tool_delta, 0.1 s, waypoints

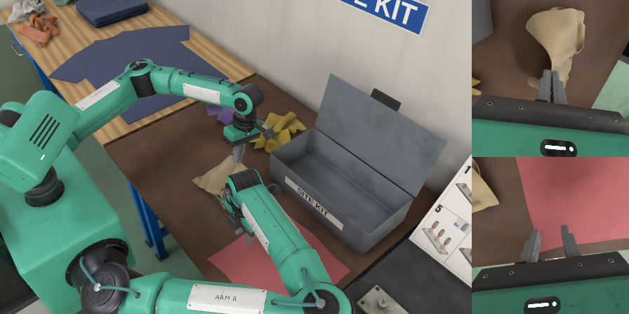R 5 928 607, -1 100 -1, 63 0 -78, 35. L -12 873 851, -16 98 -12, -77 -20 -60, 2. Base. Camera 1012, -1 71 70, 100 2 0

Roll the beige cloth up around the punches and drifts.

R497475504500500474500 L500500499500500500499 B500500500
